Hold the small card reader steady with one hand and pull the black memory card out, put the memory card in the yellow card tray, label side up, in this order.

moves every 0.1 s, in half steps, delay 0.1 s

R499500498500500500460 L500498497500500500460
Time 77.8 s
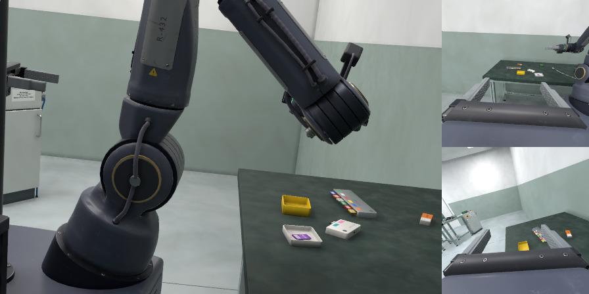C511 R546520493510507599598514489110e485462446 L410530549599507508507504400110e345472488

R503506500497502500460 L519504494500502503460
R507518505491504502460 L548512491501506507460
R513532510487506503500 L578520487502508512500
R516544513481508503500 L594524484502508514460
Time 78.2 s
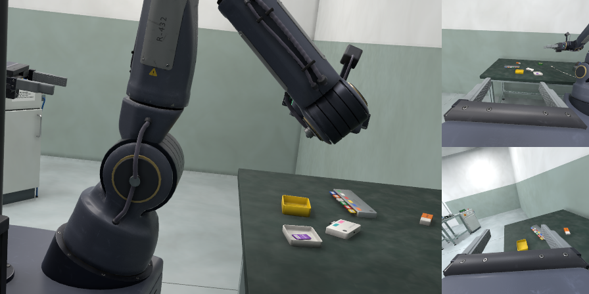C511 R547523494512511599598515487103e485462446 L417532548599510505504505400098e345472489

R517550514477510504470 L604526480502510514460
R517550514477512504500 L607526480502512514460
R517552514477512504500 L608526482502512514472
R519552513477510504500 L606526483503510516500
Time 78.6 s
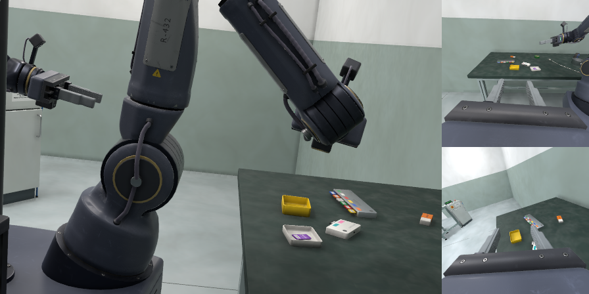C511 R551533497518527595596515477066e485462446 L439537544598520497496506400040e351473495

R519552513475510505500 L609526481501510517500
R519550513477512504500 L607526480501510517500
R519552513477512504500 L607526480502510514500
R518552511477510504500 L604526483502510514500
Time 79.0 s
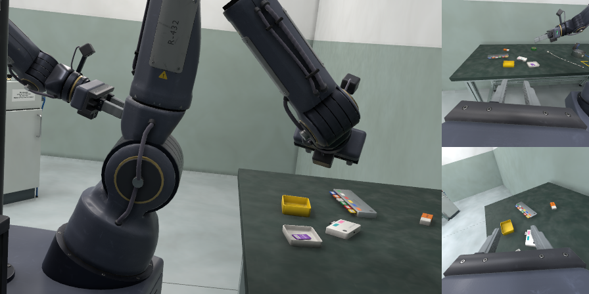C511 R555545501524543587594513467066e487462445 L462543540594532489487506401034e361475504

R518550511477510504500 L606526483503512516500
R516548513477512504500 L605526482503510516500
R516550513477512504500 L605526482502510514500
R516550513477510504500 L604524483502510514500
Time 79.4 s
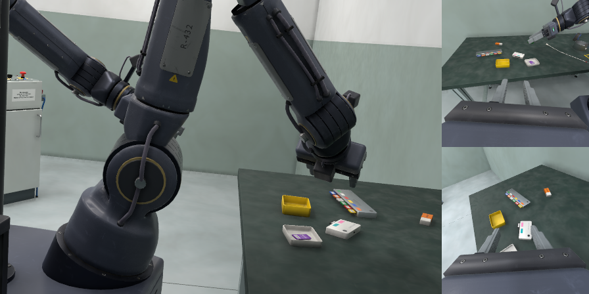C511 R559556504529558576590510458066e492463444 L485549537589542482478506403034e377478512

R516550510478510505500 L604524483502510514500
R516550510478512505500 L604524483502510514500
R515548511477512504500 L604526483502510514500
R512544511477510504500 L601526483502510514500
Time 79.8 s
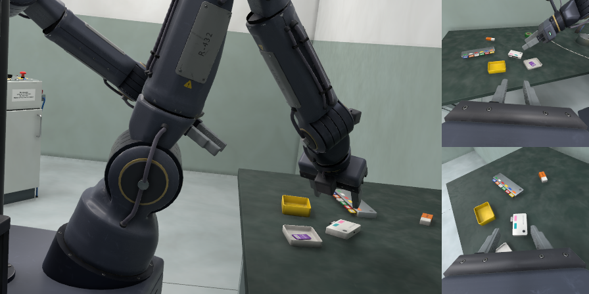C511 R563567507532570563586505450066e499465445 L507555533582552475469503405034e398484513

R511538507481508503500 L591522483502510514500
R510528505486506502500 L571516487502508512500
R504516505491504502500 L545510491502504506500
L520504496
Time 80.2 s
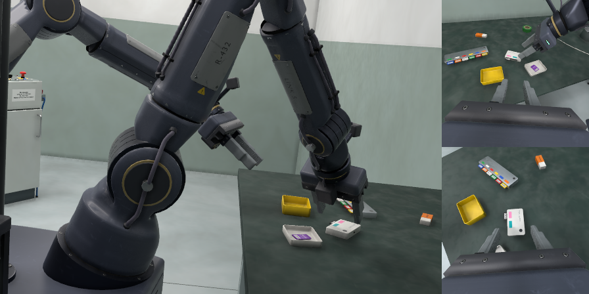C511 R565574508534578553584501445066e507468446 L524559531575559471463501407034e418492510

R499500498 L504498499
hold
L499498498500500500500
hold
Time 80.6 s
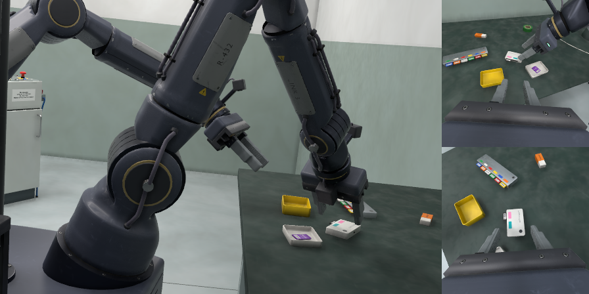C511 R566575509534579551583500445066e508468446 L527560530574560471462501407034e421494510

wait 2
R496498498
R495496497 L496498498
L495496497
hold
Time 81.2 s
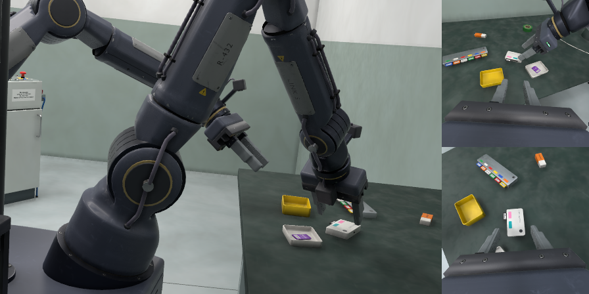C511 R566575509534579551583500445066e508468446 L527560530574560470462501407034e421494510

hold
R497502500
R500514503
R504528507
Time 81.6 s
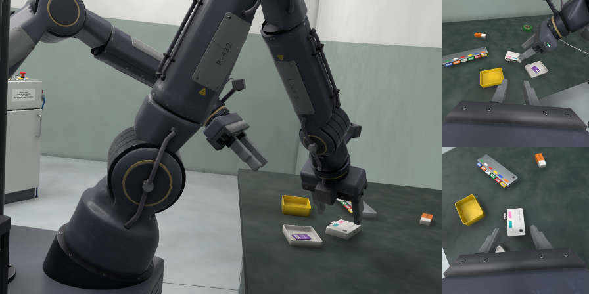C511 R566575509534579552583501445066e508468446 L526560530574560471462501407034e421494510

R506534508
R505532506
R503522503
R500510500
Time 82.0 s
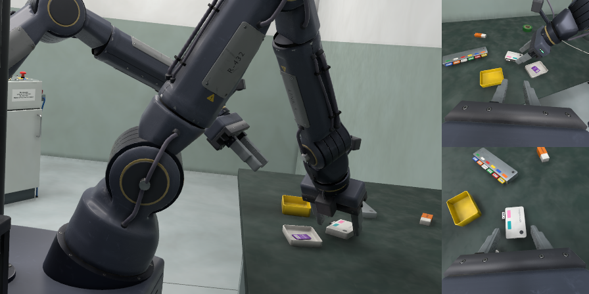C511 R567582510534579551583501445066e516472447 L527560530574560471462501407034e421494510

hold
hold
R497498500499502498471
Re503502495
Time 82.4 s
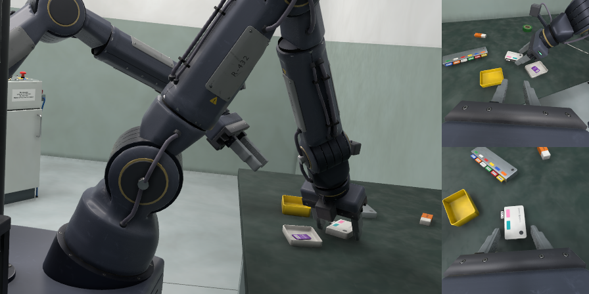C511 R567584511534579551583501445066e517473447 L526560530574560471462501407034e421494510

hold
hold
hold
hold
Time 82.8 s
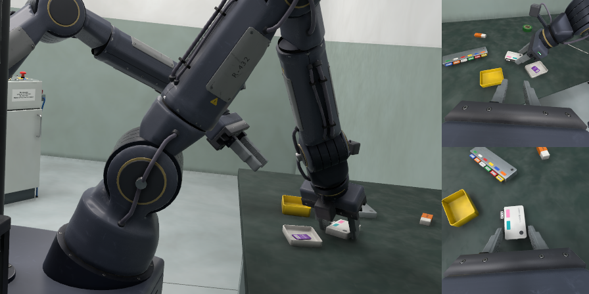C511 R567584511535579551583500444055e518473447 L526560530574560471462501407034e421494510

hold
hold
R497484497 L508502494
R499472498 L519506489
R499468498500498500500e471484506 L525508484501502502500e529516488
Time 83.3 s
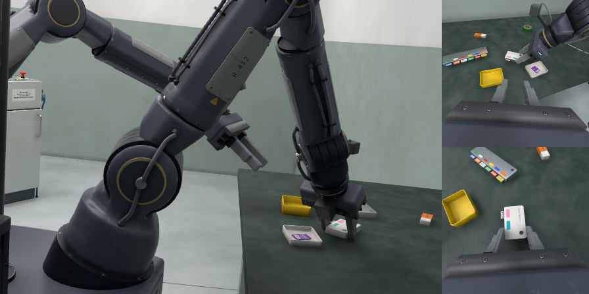C511 R567583511535579551583500444045e517472446 L527560530574560471462501407034e421494509

R499468498 L527510485
R475458492501492502500 L542518478500502503500
R448442481500484500500 L565514468500502503500
R438460476500480500500 L570524462
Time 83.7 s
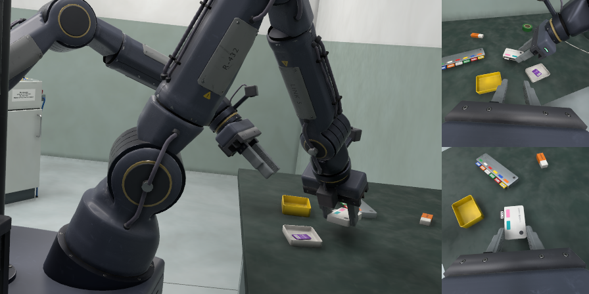C511 R566576511533579552584500446045e509469447 L534562527573561470461501408034e428498507

R448478481500480500500 L552520472501502502500
R463490490500486500500 L533510483
R479496494500492500500 L518504490500500500500
R488496495 L508502494
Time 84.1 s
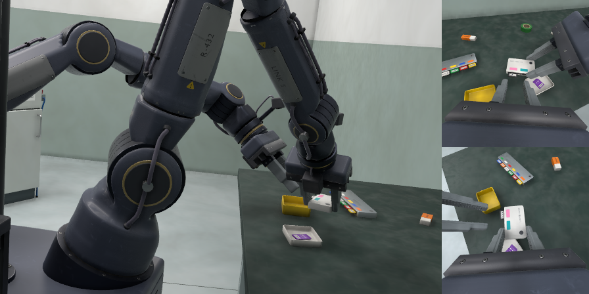C511 R555570507527579556591500458045e498465444 L546567521571563469460500409034e438508504

R492498496500498500500 L503500497
L500498497
hold
hold
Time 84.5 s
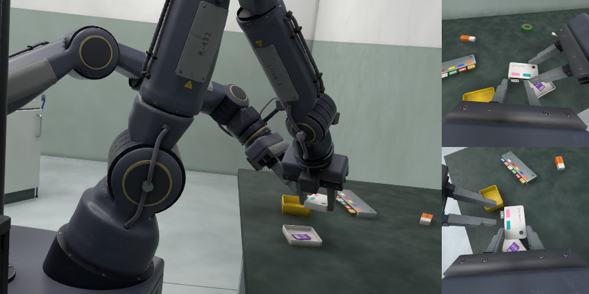C511 R553570507525579556591500459045e497464444 L548567520571563469460500409034e439509503

L499498498
L505502496
L512508492
L515510490
L513508491500502500500
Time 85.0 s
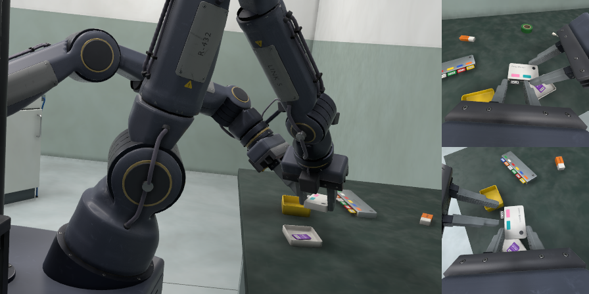C511 R553570507525579556591500459045e497464444 L549568520571563469460500409034e440511503

L506504495
L502500499
hold
hold
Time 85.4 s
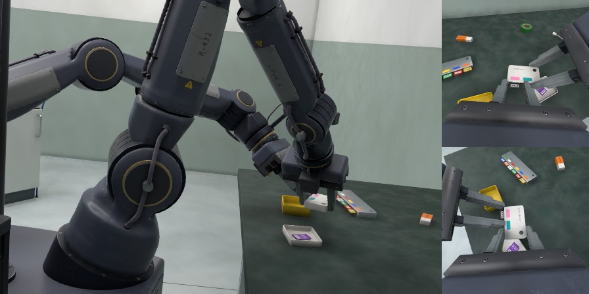C511 R554570507525579556591500459045e497464444 L551570519571563468459500409034e442514502

hold
L497498497500500500484
hold
hold
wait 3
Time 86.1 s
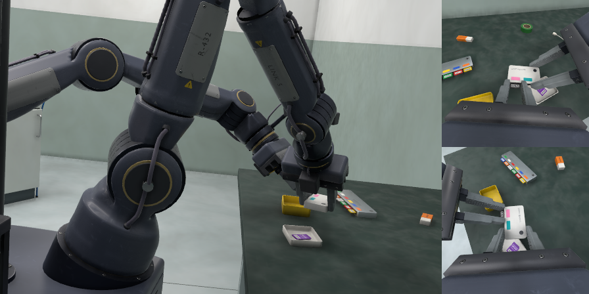C511 R553570507525579556591500459045e497464444 L551570519571563468459500409024e442514502

L496500498
L493500501500500500493
L487498503500500500504
L483498504
L480498507
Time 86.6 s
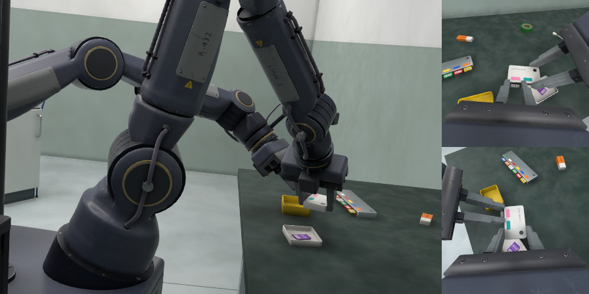C511 R553570507524579556592500460045e497464444 L551570519571563468459500409023e441513503

L480498507
R500496497 L480498507
L480498507
L481496506
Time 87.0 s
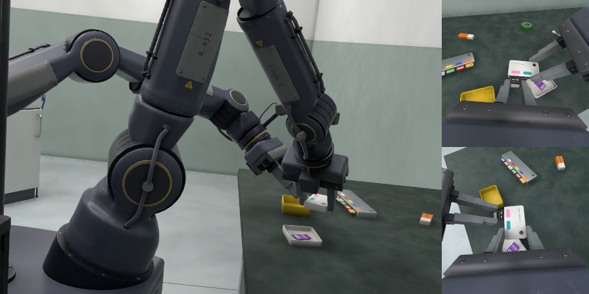C511 R553570507525579556591500459045e497464444 L547570521571563468459500409023e439510504

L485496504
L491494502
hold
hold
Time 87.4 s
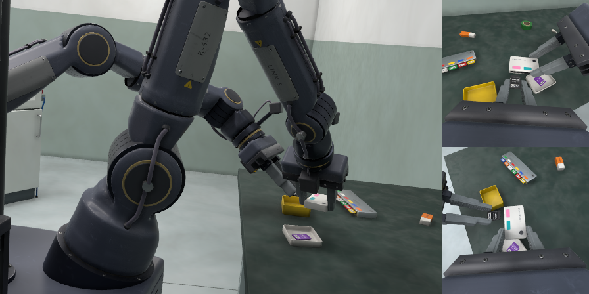C511 R553570507525579556591500459045e497464444 L545569522571563468459500409023e437508505

L497498497
hold
hold
hold
R521502506500508500500 L502502514501492502500
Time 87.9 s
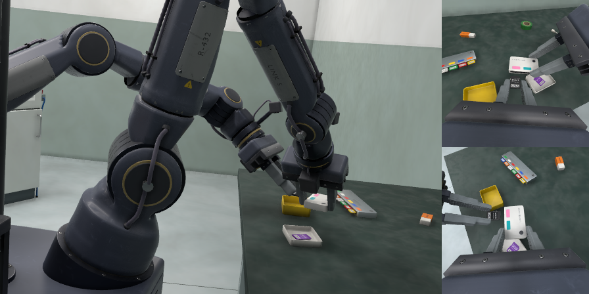C511 R553570507525579556591500459045e497464444 L544569522571563468459500409023e437508505

R544508512500516500500 L507506533501484504500
R561520516500522500500 L511510551502478506500
R562530518502524499500 L514512559504472507500
R540540513502516499500 L513512562502470509500
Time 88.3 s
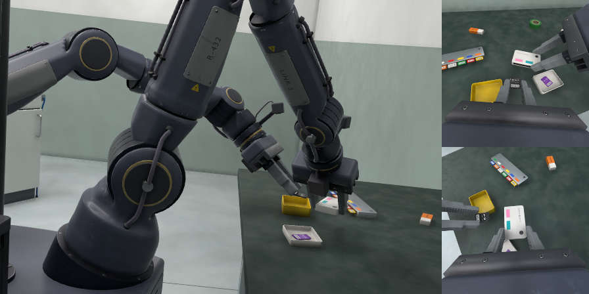C511 R562572509530579553587500451045e504467445 L546571528572565475468499405023e439511505

R514542504 L511510559501472507500
R502530499500502500500 L507508549502476506500
R497520497 L504504536503482503500
R496514498 L503502519501490502500
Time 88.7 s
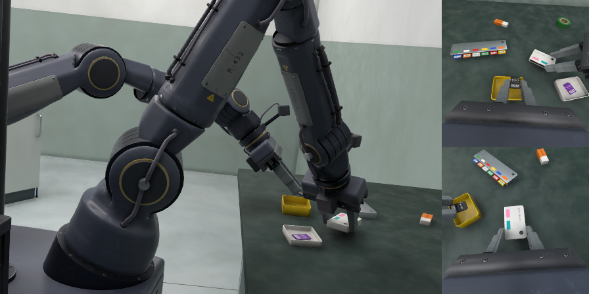C511 R567581511534579551583500444045e515471447 L549573541571569490487499401023e442517504

R496512498 L499500508
hold
R497502497
hold
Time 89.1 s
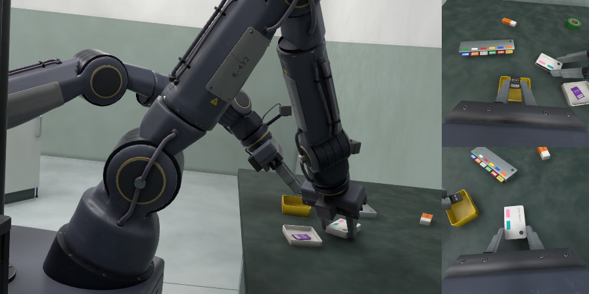C511 R567583511534579551583500444045e517473446 L550574544571570494492500400023e443520504

hold
hold
R497498500502500499521 L497510497
L497520497
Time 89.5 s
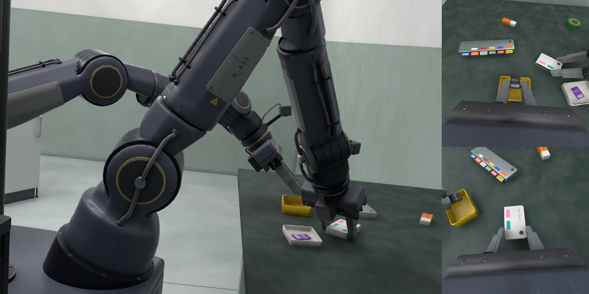C511 R567583511534579551583500444045e518473446 L549574544571570494492500400023e443520504

L496526498
L496524498
R499498498 L496524498
L497522497
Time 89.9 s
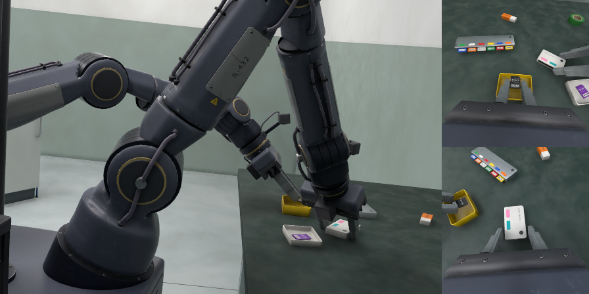C511 R567584511534579551583500444054e518473446 L549578543571570494492500400023e443521504

L499514498500498500500
hold
L496500498
L496498498
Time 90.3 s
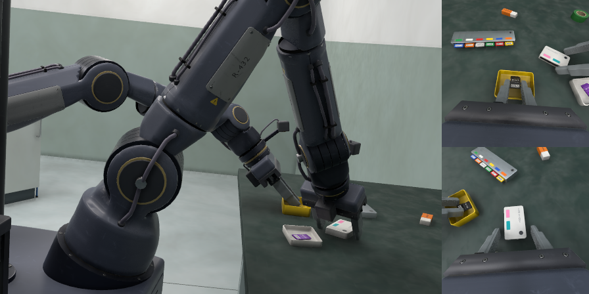C511 R567584511534579551583500444066e518473446 L549583543571570494492499400023e444522505

hold
hold
L499498498500500500510
L499498498500500500505
hold
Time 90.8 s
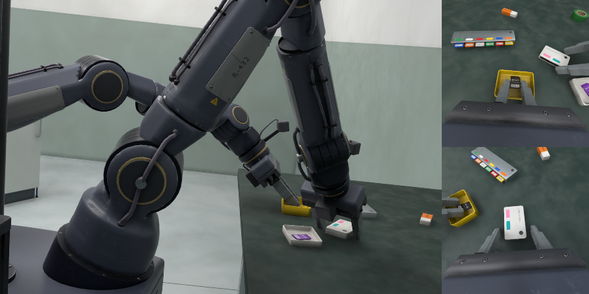C511 R567584511534579551583500444066e518473446 L549583543571570494492499400023e444522505

hold
R496492498 L496490498
R496480498 L496478498
R497472497 L495466497
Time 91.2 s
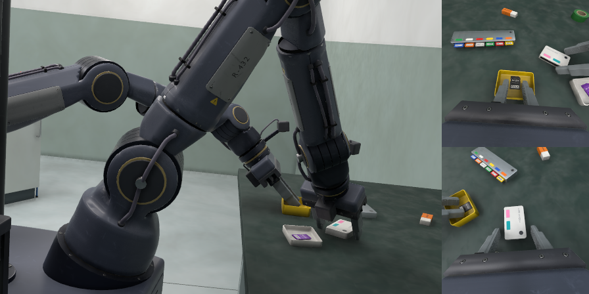C511 R567583511534579552583500444066e517473446 L549582543571570494492499400028e444522505

R497470497 L495464497
R492466488498500501500 L489456499
R478452468 L474432501
R466448450 L463416500
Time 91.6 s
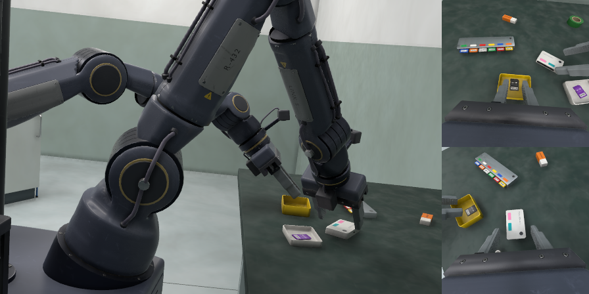C511 R567577510534579551583500445066e511469446 L548575543571570494492499400028e443518504

R464458449 L462422498
R473476462 L470448499
R489490481 L484476500
L494492500
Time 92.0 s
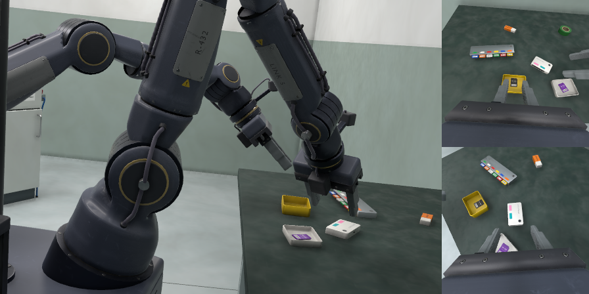C511 R560569501534579551583500444066e495464444 L542560544571570494492499400028e437505503

hold
hold
hold
hold
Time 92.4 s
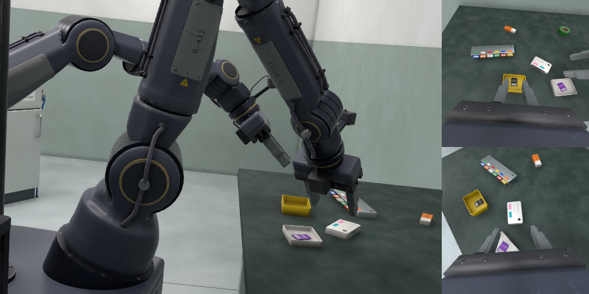C511 R560569500534579551583500444066e494464444 L541560544571570494492499400028e436505503

hold
hold
hold
hold
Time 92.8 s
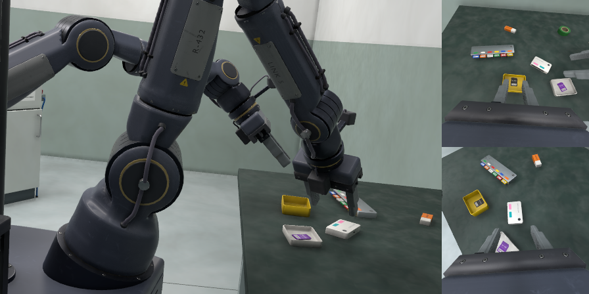C511 R560569500534579551583500444066e494464444 L541560544571570494492499400028e436505503

hold
hold
hold
hold
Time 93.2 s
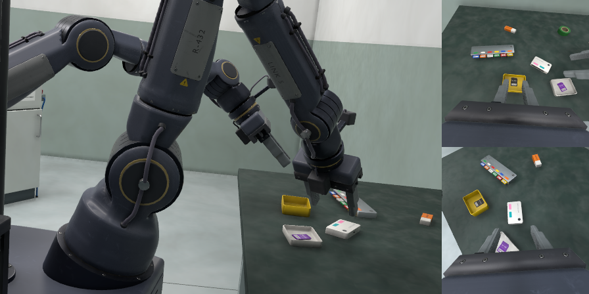C511 R560569500534579551583500444066e494464444 L541560544571570494492499400028e436505503

done
